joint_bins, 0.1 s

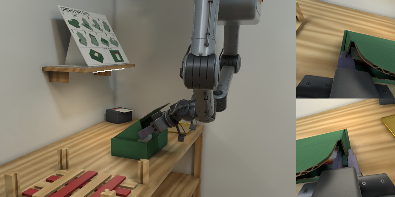R joints 2 25 -89 89 72 -30 33, 313 -101 906, 85 0 -53, -1 -100 -2, 16. L joints -4 27 -81 91 68 -26 30, 311 119 907, 85 0 -53, 2 -100 2, 2. Torso joints 656. Base. Camera -170 1205 1241, 38 -91 -16, -92 -39 1

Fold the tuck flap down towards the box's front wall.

124 128 132 131 128 131 124 43 128 128 128 128 128 128 128 1 128 128 128 128
